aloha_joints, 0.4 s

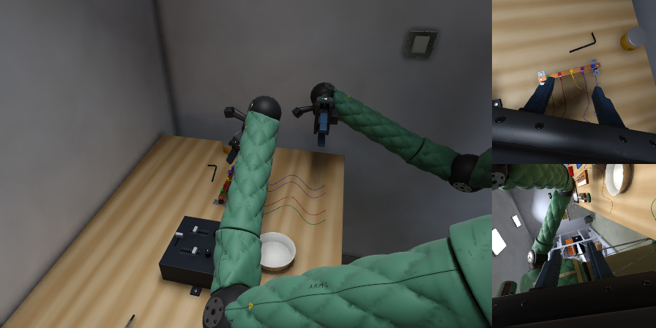R joints 36 13 -29 88 -63 107 -158, 695 15 234, -69 71 -14, 10 -10 -99, 41. L joints 41 32 -41 105 26 -95 -124, 857 205 159, 49 11 -86, 26 -97 2, 60. Torso joints 761. Camera 122 668 758, 67 -45 -59, -57 -82 -2
[0.720, 0.553, -0.723, 1.826, 0.453, -1.665, -2.163, 0.55, 0.635, 0.235, -0.500, 1.528, -1.102, 1.862, -2.766, 0.37, 0.761]

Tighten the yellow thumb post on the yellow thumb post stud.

done
